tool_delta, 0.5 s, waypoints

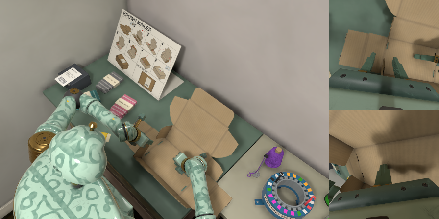R 65 1243 646, -32 81 50, 63 58 -52, 0. L -82 1148 727, 38 84 38, 69 1 -72, 48. Base. Camera 1258, 0 79 62, 100 0 0

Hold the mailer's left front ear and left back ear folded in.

R497508510498499500500 L467504557500499500500 B500500500
